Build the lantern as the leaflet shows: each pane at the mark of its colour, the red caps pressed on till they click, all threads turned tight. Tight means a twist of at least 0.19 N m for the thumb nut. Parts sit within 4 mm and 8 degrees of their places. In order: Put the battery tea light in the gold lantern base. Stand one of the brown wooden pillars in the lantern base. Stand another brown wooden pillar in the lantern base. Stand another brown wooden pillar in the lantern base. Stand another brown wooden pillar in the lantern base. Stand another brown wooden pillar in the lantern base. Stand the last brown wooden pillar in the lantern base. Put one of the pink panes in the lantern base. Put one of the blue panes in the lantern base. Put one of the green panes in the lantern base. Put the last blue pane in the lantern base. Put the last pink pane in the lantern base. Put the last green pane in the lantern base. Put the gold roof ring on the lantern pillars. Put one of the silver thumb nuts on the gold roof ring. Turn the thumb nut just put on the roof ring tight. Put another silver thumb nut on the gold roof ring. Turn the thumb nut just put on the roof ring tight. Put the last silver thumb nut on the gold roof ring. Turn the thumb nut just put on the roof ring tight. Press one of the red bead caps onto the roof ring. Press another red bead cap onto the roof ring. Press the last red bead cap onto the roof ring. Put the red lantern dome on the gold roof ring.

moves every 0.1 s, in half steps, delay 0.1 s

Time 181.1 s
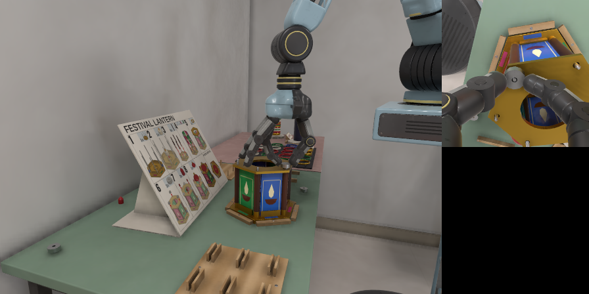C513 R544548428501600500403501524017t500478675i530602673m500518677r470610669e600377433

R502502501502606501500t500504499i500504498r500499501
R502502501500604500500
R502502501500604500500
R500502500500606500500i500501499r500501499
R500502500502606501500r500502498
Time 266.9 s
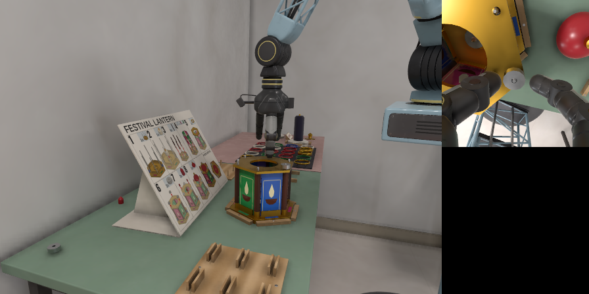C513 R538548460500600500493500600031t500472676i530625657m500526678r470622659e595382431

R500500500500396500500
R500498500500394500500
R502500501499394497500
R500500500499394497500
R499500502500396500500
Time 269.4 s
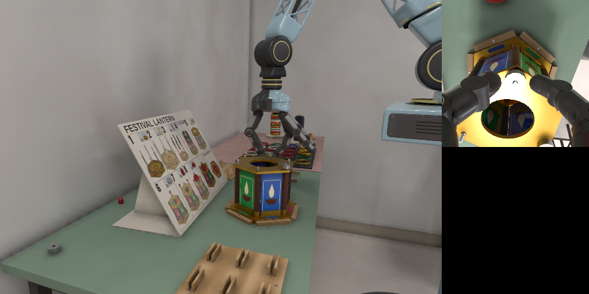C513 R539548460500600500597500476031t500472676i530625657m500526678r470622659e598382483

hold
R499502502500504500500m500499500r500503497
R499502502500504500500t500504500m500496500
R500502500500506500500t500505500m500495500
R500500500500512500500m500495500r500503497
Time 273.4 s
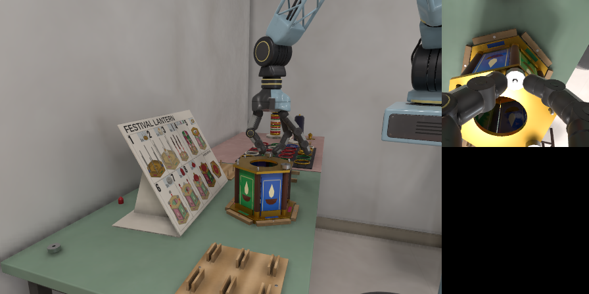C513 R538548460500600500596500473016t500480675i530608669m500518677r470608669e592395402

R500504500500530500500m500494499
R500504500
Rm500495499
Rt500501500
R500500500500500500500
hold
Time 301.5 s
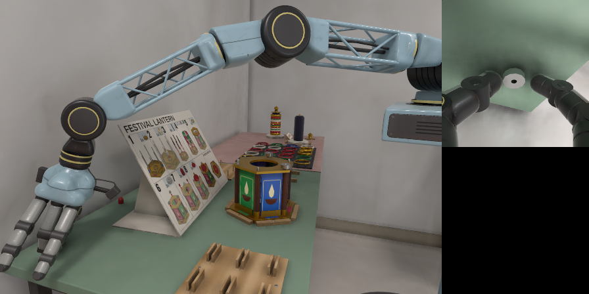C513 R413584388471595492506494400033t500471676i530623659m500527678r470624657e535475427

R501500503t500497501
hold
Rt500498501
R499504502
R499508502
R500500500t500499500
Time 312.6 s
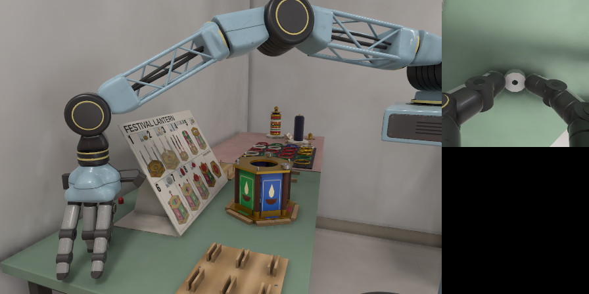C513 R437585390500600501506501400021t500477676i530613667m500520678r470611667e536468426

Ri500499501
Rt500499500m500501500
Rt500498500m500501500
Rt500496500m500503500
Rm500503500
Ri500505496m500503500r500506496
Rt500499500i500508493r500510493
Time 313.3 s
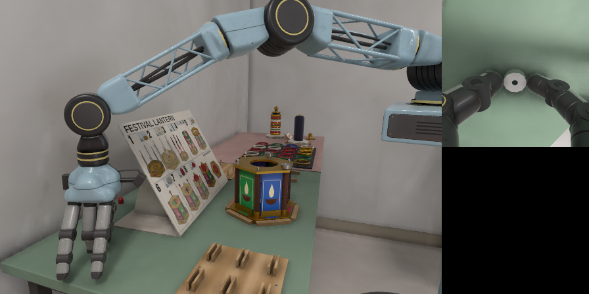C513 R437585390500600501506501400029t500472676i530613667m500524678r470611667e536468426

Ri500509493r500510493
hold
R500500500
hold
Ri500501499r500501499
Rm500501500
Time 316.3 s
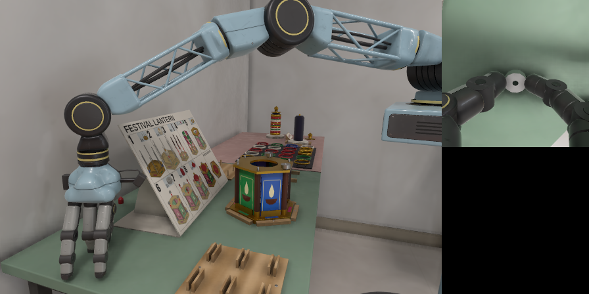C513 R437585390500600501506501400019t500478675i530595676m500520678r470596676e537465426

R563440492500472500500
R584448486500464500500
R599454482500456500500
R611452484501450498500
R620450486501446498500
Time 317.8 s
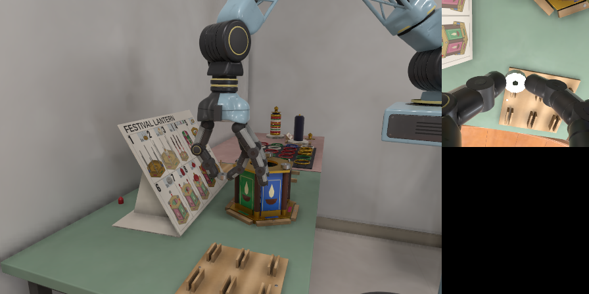C513 R505547411499600500599501488019t500478675i530594677m500520678r470595677e574395462

R538470613502450496500
R535478600502456496500
R524496575501466498500
R515506547501478498500
R508506521
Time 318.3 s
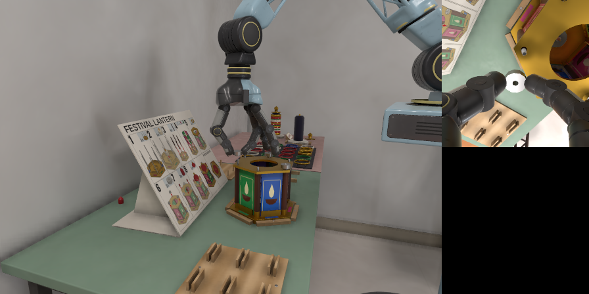C513 R514542435499600500597501526019t500478675i530594677m500520678r470595677e583390478

R501502507
hold
hold
hold
R500504504
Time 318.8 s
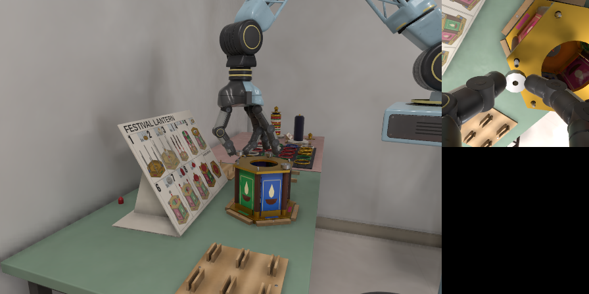C513 R514543436500600501596500528019t500478675i530594677m500520678r470595677e583391479

R498506508
R498508510
R498508510
R500508509
R499510506
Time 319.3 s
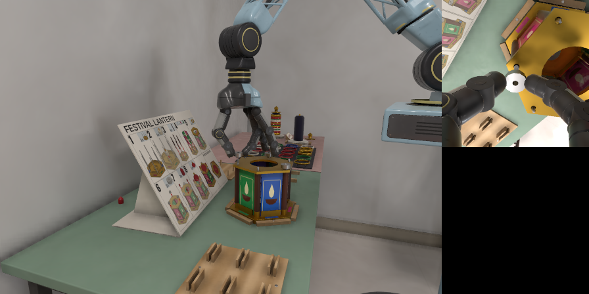C513 R514544438500600501596500528019t500478675i530594677m500520678r470595677e582392480

R501512503
R500512500
R500510500
R500510500
R500512500
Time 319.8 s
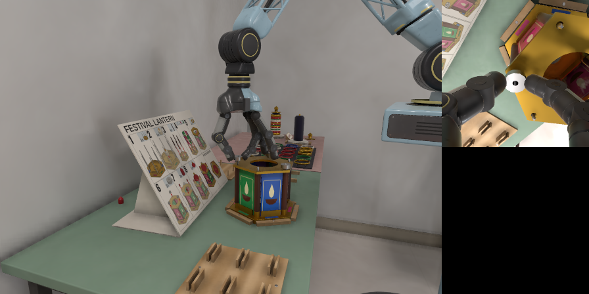C513 R513547439500600501596499528019t500478675i530594677m500520678r470595677e580393480

hold
hold
hold
hold
hold
hold
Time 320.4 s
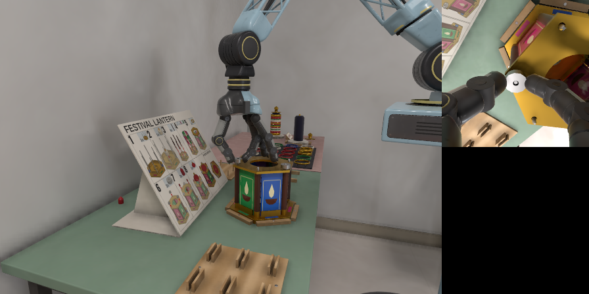C513 R513549439500600501596500528019t500478675i530594677m500521678r470595677e580394480

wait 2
R500500500499542502500
R500500500499584502500
R500500500499606502500
R500500500500606500500
R500498500500606500500
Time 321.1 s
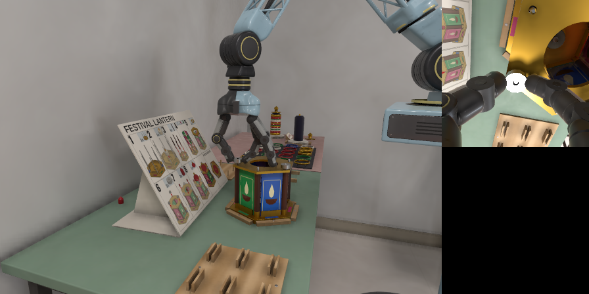C513 R514549439500600500593500464019t500478675i530594677m500521678r470595677e581391472

R500500500500608500500
R500500500500610500500e507488443
R500498500500610500500
R501498498500610500500
R500500500499612502500
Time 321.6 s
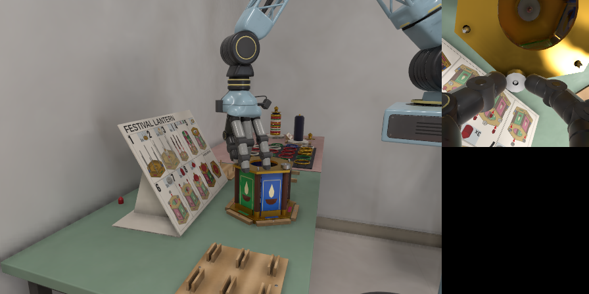C513 R514549439500600500523500403019t500478675i530594677m500520678r470595677e582388459

R500500500502612501500
R500498500502612501500
R500498500500612500500
R500498500499612502500e505498447
R500498500500610500500
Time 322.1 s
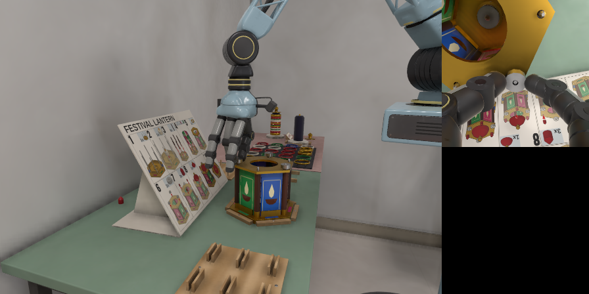C513 R514549439500600500430500428019t500478675i530594677m500520678r470595677e584387446

R500498500500610500500
R500498500500612500500
R500498500499612502500
R500498500500612500500e506506445
R500498500500612500500
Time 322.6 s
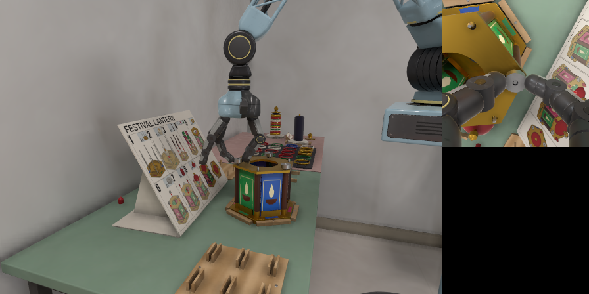C513 R514549439500600500402500519019t500478675i530594677m500520678r470595677e585388434

R500498500502610501500
R500498500502608501500
R500498500499606502500
R500498500499606502500
R500498500500606500500e505516443
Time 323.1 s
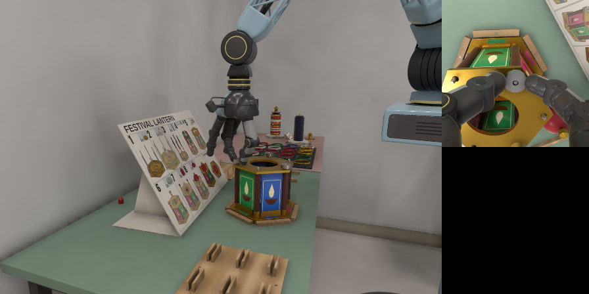C513 R514549439500600500459500591019t500478675i530594677m500520678r470595677e586391421

R500498500500606500500
R500498500502606501500t500507498m500488496
R502498501502606501500
R500498500500606500500
R500500500500604500500e503528442
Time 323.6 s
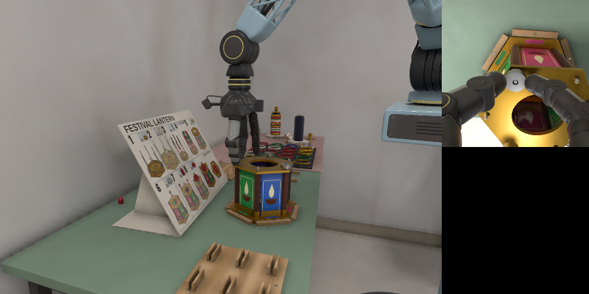C513 R513549439500600500550500586019t500478676i530594677m500521678r470595677e587396407

R500498500500602500500
R501498498500602500500
R500500500500602500500
R500500500500600500500
R500500500502598501500e502538444
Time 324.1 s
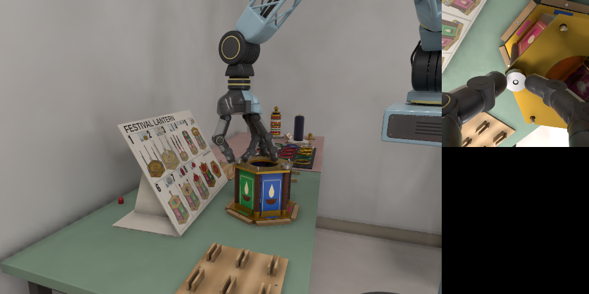C513 R513549439500600500599500514019t500478676i530594677m500521678r470595677e588403393

R500498500502572501500
R501498498500536500500
hold
hold
hold
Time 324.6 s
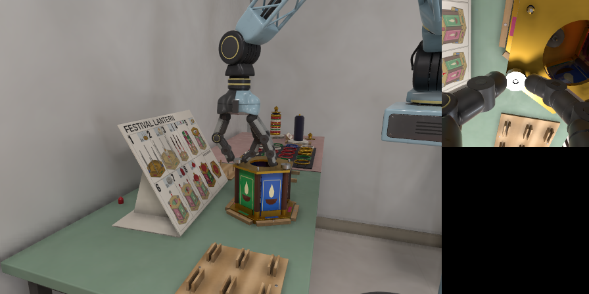C513 R513549439500600500598500480019t500478676i530594677m500521678r470595677e588407388

R500500500500496500500t500504499m500491497
R500500500500488500500t500501500m500497499
R500500500500458500500t500499500m500501500
R500500500500424500500e499476535
R501500503500404500500t500499500m500501500
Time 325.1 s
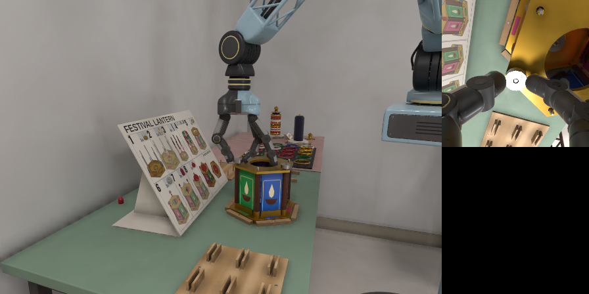C513 R513549439500600500600500508022t500477676i530594677m500522678r470595677e588404392

R502500501501400498500t500499500
R502498501501398498500t500497500m500503500
R499498502500398500500t500496499m500504499
R500498500500398500500i500504498m500503500r500504498
R502500501500396500500t500497500i500516491m500501500r500516491e496476551
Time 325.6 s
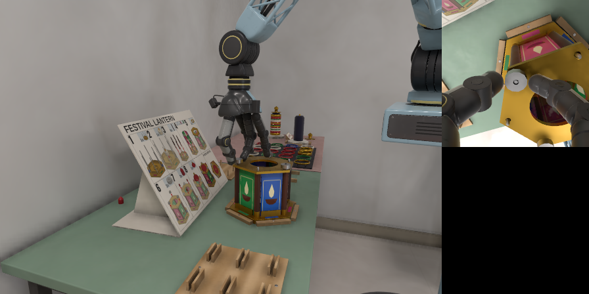C513 R513549439500600500555500583029t500473675i530595676m500526678r470595676e587396406

R500500500500394500500i500520489r500520488
R500500500498392499500i500520488r500519488
R499498502499394497500i500515490r500514490
R502498501500394500500i500510492r500511492
R500500500500394500500r500507494
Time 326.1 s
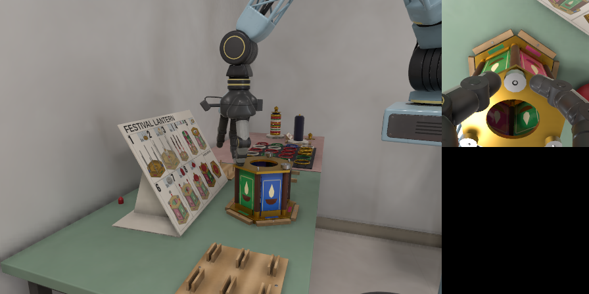C513 R513549439500600500464500593031t500472676i530620661m500526678r470620661e586391419

R502500501500394500500i500504496e498488547
R499500502500394500500r500502498
R503500499501394498500i500502498
R502498501501394498500
R499498502498394499500i500503497
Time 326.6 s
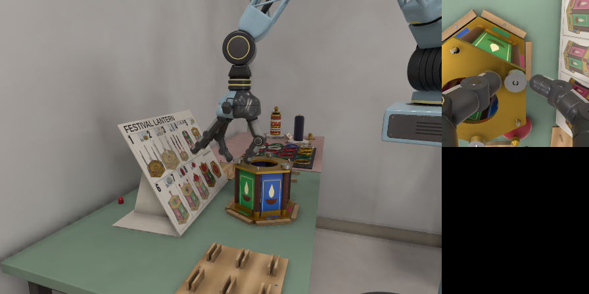C513 R514549439500600501403500525031t500472676i530621660m500526678r470624657e585388432

R500500500498394499500i500504496
R499500502500394500500
R500500500501394498500i500503497e496498540
R502500501501394498500
R502500501500394500500
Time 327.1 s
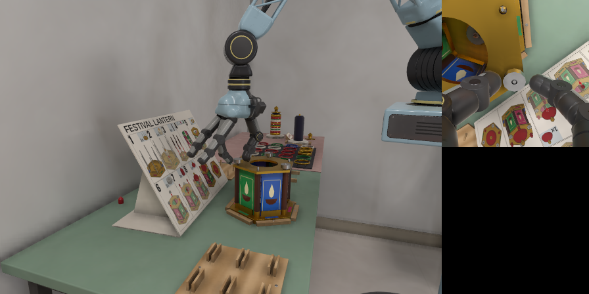C513 R514549439500600501423501436031t500472676i530620661m500526678r470624657e584387444

R499500502498394499500i500503497
R500500500498394499500
R500500500501394498500i500503497
R502500501500394500500i500503497e496502540
R500500500500394500500i500503497
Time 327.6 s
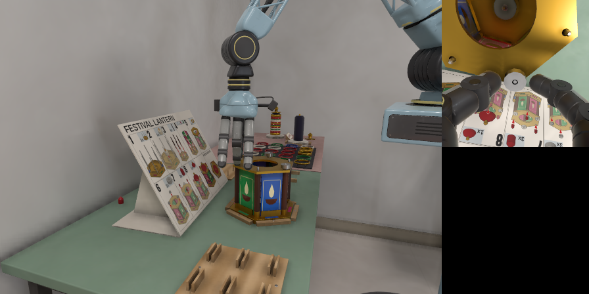C513 R514549439500600500507500400031t500472676i530618663m500526678r470624657e583388456

R499500502500394500500i500506494
R500500500501394498500
R500500500500394500500
R500500500500394500500
R502500501500394500500
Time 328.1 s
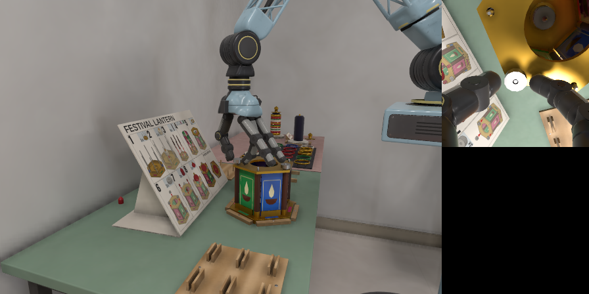C513 R513549439500600501585500448031t500472676i530619662m500526678r470624657e581390469

R502500501501394498500
R500502500499420497500e494512537
R500500500498460499500
hold
R500500500
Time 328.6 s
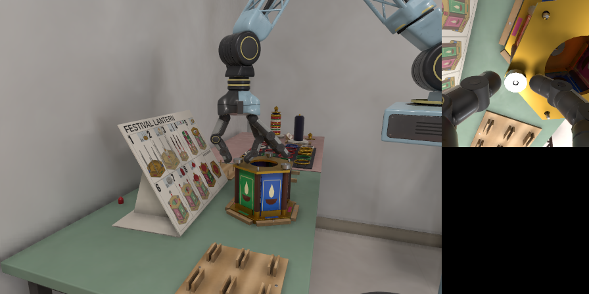C513 R514549439500600500600500501031t500472676i530619662m500526678r470624657e580392476

hold
hold
hold
R501496503
R501496503
R501496503
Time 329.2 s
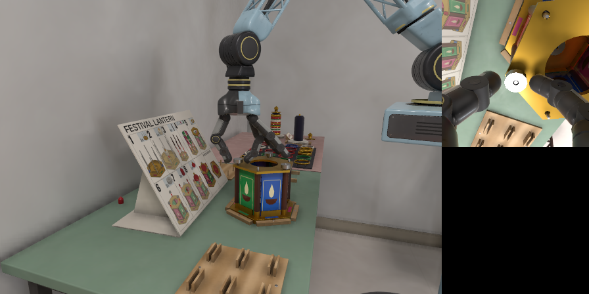C513 R513548439500600500600500501031t500472676i530619662m500526678r470624657e581392476

hold
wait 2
R500500500500502500500t500503500m500496500
R500500500500504500500t500505500m500495500
R500500500500506500500m500495500
R502500501500512500500t500505500m500495500
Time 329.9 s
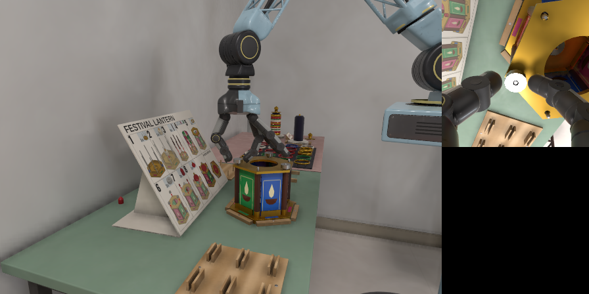C513 R513548439500600500600500499025t500475676i530619662m500523678r470624657e581392476

R502500501500546500500t500501500m500497499
R500498500500582500500t500503499i500504497m500493498r500496503
R501498498500602500500t500505498i500499500m500490496r500493506
R500498500502606501500t500506498i500495504m500489496r500492506
R500500500502608501500t500507498i500492506m500488496r500492506
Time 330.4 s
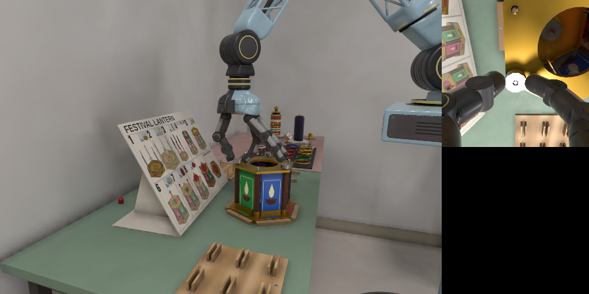C513 R514548439500600500583500444020t500477675i530619662m500520678r470620661e582389467

R498498499500608500500i500492506r500492506
R497498501499606502500i500492505r500492505
R499498502499606502500i500492505r500492505e505492447
R499500502500606500500i500492505r500492505
R499500502500606500500i500492505m500487495r500492505
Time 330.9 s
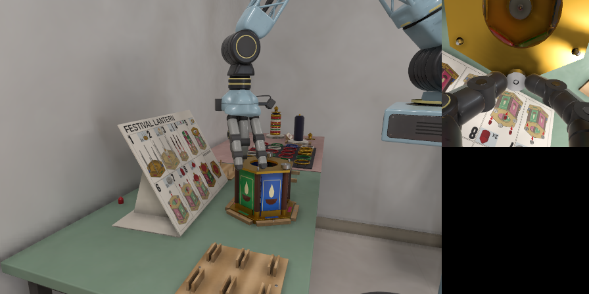C513 R514548439500600500502500400018t500479675i530607670m500520678r470608669e583387455

R499500502500606500500t500506498r500492504
R499500502502606501500r500492504
R499500502500606500500m500487496r500493504
R501500503500606500500t500503499i500501499m500492498r500498501
R500500504500608500500i500504497r500504498
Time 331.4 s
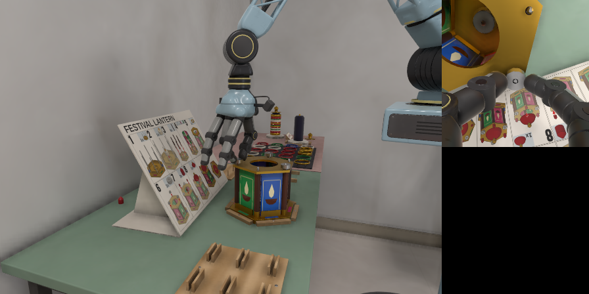C513 R514548439500600500420500440017t500479675i530600675m500519678r470597675e584387444

R501502503500608500500r500508496e506506445
R501502503500606500500i500505497r500508496
R502502501502606501500
R502502501502606501500i500503498r500504498
R502502501500606500500
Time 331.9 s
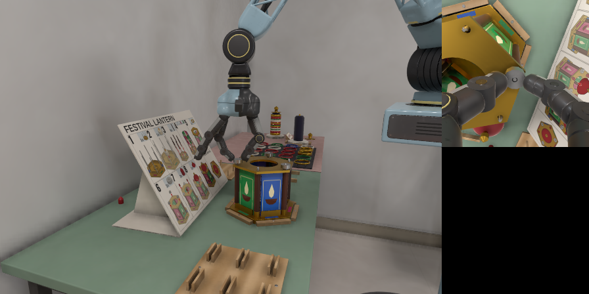C513 R513548439500600500405500530016t500479675i530605671m500518678r470605671e586388431

R502502501500606500500
R502502501500606500500
R501502498500606500500
R500502500500606500500e501518441
R500504500500606500500
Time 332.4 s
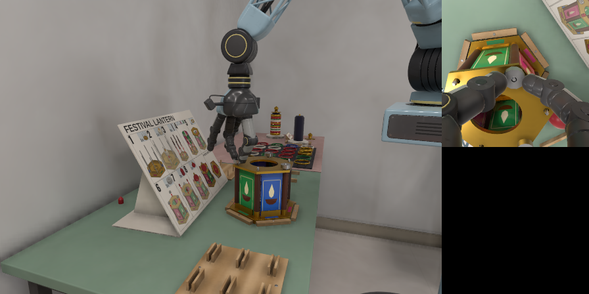C513 R514548439500600500468500595015t500479675i530607670m500517678r470607670e587391418

R501502498502606501500
R502504501500606500500
R500504500500606500500
R500504500500604500500t500504499r500499500
R500504500500602500500i500499501e501532436
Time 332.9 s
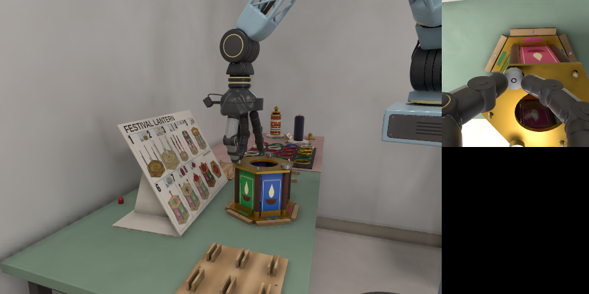C513 R514548439500600500558500581013t500480675i530607670m500517677r470607670e588396405

R500504500500602500500
R501504498501602498500i500498501m500495499r500499501
R502504496500602500500t500501500i500497502r500497502
R501506498500600500500m500496499
R501506498500572500500t500499501i500501500m500498500r500501500
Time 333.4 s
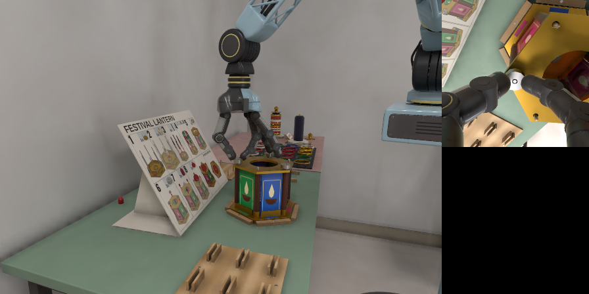C513 R514547440500600500600500504011t500482674i530605671m500517677r470605671e588405391

Ri500504497m500499500r500505497
R501506498500506500500t500498501i500507495r500507495
Ri500508494m500499500r500508495
Ri500509494r500508495
R500500500500500500500i500507495m500500501r500507495
